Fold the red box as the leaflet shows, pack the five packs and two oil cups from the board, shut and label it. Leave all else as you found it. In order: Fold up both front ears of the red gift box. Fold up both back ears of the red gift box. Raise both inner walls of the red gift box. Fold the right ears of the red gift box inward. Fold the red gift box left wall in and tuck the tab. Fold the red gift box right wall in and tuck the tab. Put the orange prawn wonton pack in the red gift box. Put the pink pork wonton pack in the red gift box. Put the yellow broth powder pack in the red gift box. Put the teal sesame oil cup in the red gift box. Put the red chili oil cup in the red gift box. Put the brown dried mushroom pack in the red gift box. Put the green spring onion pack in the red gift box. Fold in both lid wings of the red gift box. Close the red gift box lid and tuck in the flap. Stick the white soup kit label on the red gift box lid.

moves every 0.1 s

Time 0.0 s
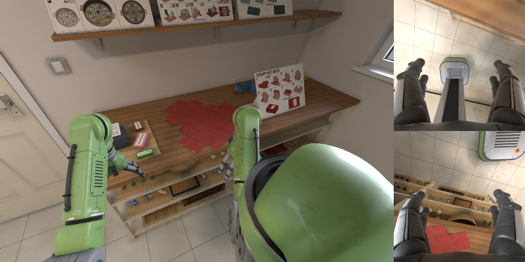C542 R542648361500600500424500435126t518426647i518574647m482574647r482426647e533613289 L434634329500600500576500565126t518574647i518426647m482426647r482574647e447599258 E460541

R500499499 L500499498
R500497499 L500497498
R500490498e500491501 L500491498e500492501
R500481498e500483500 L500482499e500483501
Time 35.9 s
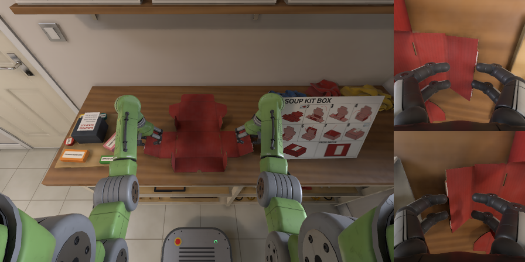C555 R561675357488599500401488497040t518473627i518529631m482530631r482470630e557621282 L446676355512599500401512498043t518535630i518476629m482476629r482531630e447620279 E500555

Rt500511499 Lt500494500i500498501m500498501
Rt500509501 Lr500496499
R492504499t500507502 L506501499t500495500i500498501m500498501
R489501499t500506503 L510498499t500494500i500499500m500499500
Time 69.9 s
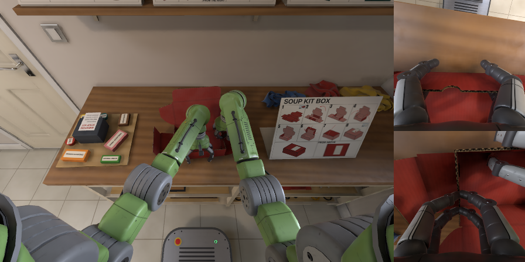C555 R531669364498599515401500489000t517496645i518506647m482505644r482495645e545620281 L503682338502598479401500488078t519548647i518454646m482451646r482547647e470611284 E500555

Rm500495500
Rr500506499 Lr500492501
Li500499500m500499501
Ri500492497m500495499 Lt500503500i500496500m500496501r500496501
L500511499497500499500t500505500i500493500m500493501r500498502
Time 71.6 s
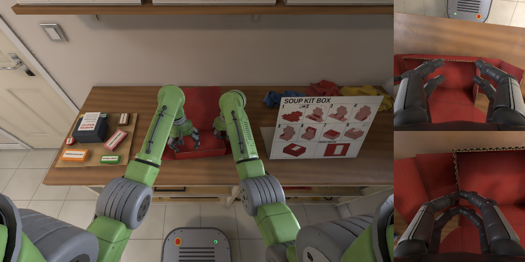C555 R530669364498599515401499489000t517497645i518506647m482505644r482495645e545620280 L486653340515599494402514489058t519537647i518463647m482462647r482537647e460605272 E500555

L443490513505499489500t500496499i500508499m500506499r500493499
L443490513505499488500t500499500i500501500m500502500r500499500
L444492512506499488500
L444498510505499489500
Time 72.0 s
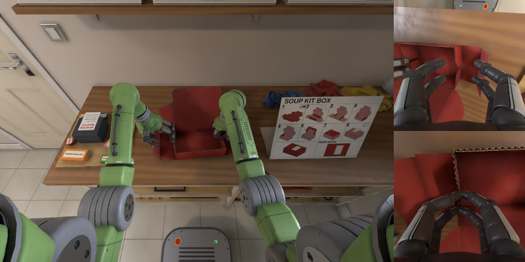C555 R531669364498599515401499489000t517497645i518506647m482505644r482495645e545620280 L463649344532595503406532489054t519535647i518465647m482465647r482535647e451606269 E500555

L445507506503500489500
L448514502502500488500
L452519500502500489500
L464517499501500492500
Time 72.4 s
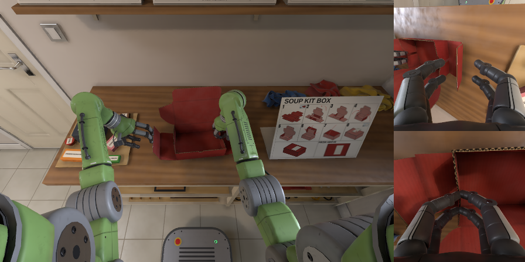C555 R531669364498599515401499489000t517497645i518506647m482505644r482495645e545620280 L443654344547588505413548491055t519535647i518465647m482464647r482535647e443607270 E500555

L476512500500500495500
L489507501
L498503502500499500500
hold
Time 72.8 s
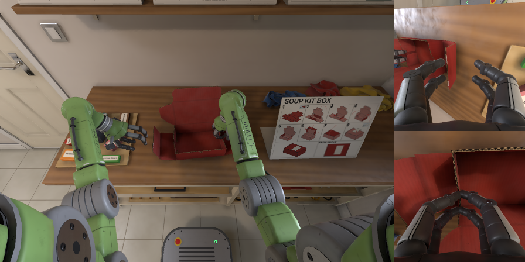C555 R531669364498599515401499489000t517497645i518506647m482505644r482495645e545620280 L438656343550586506414551490055t519535647i518465647m482464647r482535647e440608271 E500555

hold
hold
hold
L501502503
L502503505
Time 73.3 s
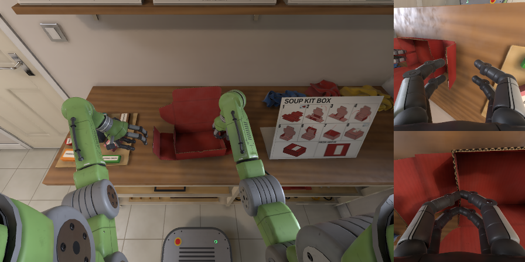C555 R531669364498599515401499489000t517497645i518506647m482505644r482495645e545620280 L438656343550586506414550490055t519535647i518465647m482464647r482535647e440608271 E500555

hold
hold
L502501503
hold
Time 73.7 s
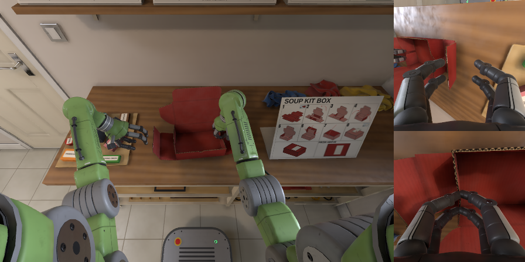C555 R531669364498599515401499489000t517497645i518506647m482505644r482495645e545620280 L439657344550586506414550490055t519535647i518465647m482464647r482535647e440609271 E500555

hold
L501504502
L501509501
L501518500500500499500
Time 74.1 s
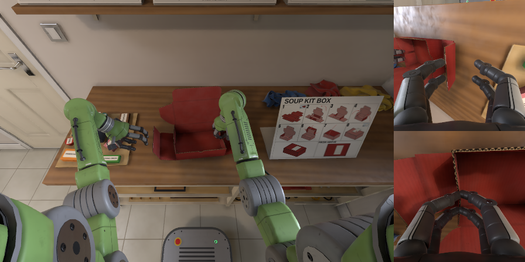C555 R531669364498599515401499489000t517497645i518506647m482505644r482495645e545620280 L438658344550586506414550490055t519535647i518465647m482464647r482535647e440609271 E500555

L501527500
L500532500500499499500
L501534500
L502531500
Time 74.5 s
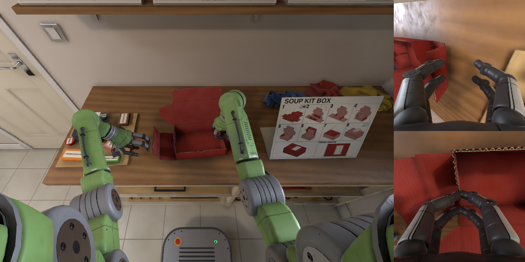C555 R531669364498599515401499489000t517497645i518506647m482505644r482495645e545620280 L438671343552585506415552490055t519535647i518465647m482464647r482535647e440615270 E500555

L504527501
L504519502500499500500
L504513502
L503507502
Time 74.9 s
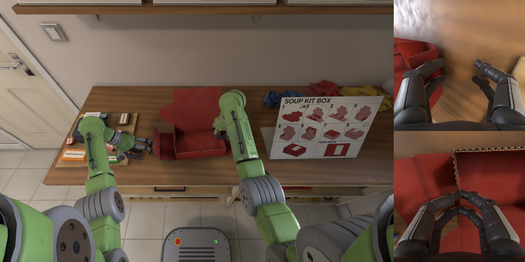C555 R531669364498599515401499489000t517497645i518506647m482505644r482495645e545620280 L439678343552585507415552489055t519535647i518465647m482464647r482535647e440619270 E500555

hold
hold
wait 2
L508500503500500498500
L515500504500500496500
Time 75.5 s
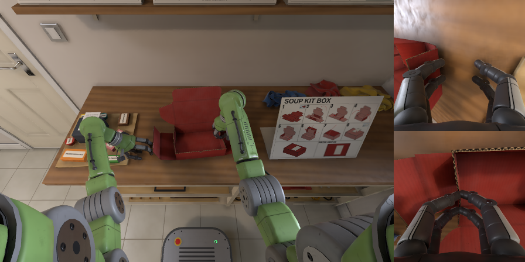C555 R531669364498599515401499489000t517497645i518506647m482505644r482495645e545620280 L440678343553585507416553489055t519535647i518465647m482464647r482535647e441619270 E500555

L521500505500500494500
L523500505501500492500
L524500504501500491500
L524500504501500490500
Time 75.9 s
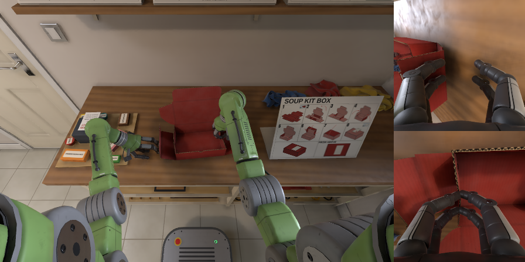C555 R531669364498599515401499489000t517497645i518506647m482505644r482495645e545620280 L449678344561579508422561490054t519535647i518465646m482465647r482535647e442620269 E500555

L524500505501500491500
L525502505500500492500i500495501
L525504505500500495500m500495501
L521503504500500497500i500493502
